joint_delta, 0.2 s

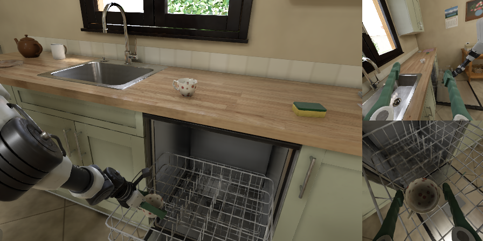R joints 20 53 -39 79 10 -31 -100, 436 -621 46, 55 -32 -77, -47 -88 3, 112. L joints 65 49 -12 139 -48 6 -114, 473 97 724, 29 -96 -7, -90 -24 -37, 124. Torso joints 425. Camera -112 -940 728, 83 32 -45, 37 -93 3

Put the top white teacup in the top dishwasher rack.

R487510502522506490503500 L500500500501500500500500
